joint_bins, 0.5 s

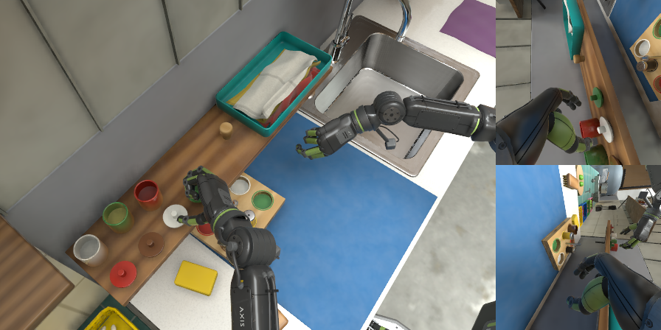R joints 84 57 -82 86 113 -39 -93, 632 -244 175, 75 3 -66, -4 100 0, 43, tips 15 18 125, 24 75 125, 6 76 125, -10 40 66, -21 39 60. L joints 103 27 -89 76 56 -48 -15, 716 113 314, 73 35 -59, -48 87 -8, 66, tips 15 -6 124, 24 -87 126, 6 -87 125, -10 -40 66, -21 -39 59. Torso joints 475. Base. Camera 427 283 1038, 29 -38 -88, -79 -61 0

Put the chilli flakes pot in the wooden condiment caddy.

128 128 128 128 128 128 128 114 128 128 128 128 128 128 128 128 128 128 128 128 128 128 128 123 113 129 90 138 139 106 177 128 128 128 128 128 128 128 128 128 128 128 128 128 128 128 128 128 128 128
